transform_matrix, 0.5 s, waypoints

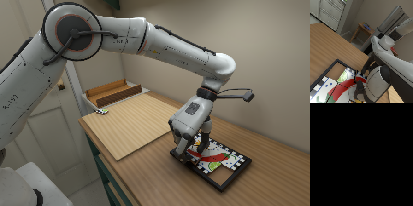R 506 -287 35, -3 1 -100, -96 28 4, 18, tips 25 38 155, 24 92 157, 9 63 90, -14 60 80, -31 59 72. Base. Camera 114 -495 455, 68 59 -44, 61 -78 -11
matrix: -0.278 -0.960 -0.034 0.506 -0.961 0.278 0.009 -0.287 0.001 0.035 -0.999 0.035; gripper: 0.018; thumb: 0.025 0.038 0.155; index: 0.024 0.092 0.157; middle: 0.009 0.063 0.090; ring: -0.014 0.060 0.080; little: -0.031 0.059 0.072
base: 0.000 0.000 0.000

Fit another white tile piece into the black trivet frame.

matrix: -0.276 -0.961 -0.031 0.505 -0.961 0.276 0.007 -0.286 0.002 0.032 -0.999 0.035; gripper: 0.003; thumb: 0.024 0.043 0.154; index: 0.025 0.087 0.155; little: -0.030 0.059 0.072
